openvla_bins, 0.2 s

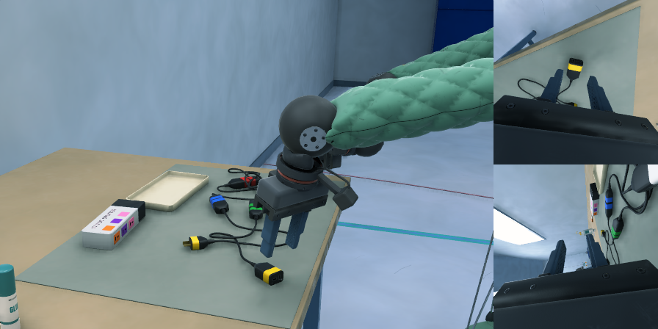R 108 -36 1275, -87 13 -47, -2 96 29, 36. L 53 126 898, -18 86 47, -78 17 -60, 43. Camera 458, 2 -96 -29

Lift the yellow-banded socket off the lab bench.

128 128 128 128 128 128 83 125 142 137 129 128 129 100
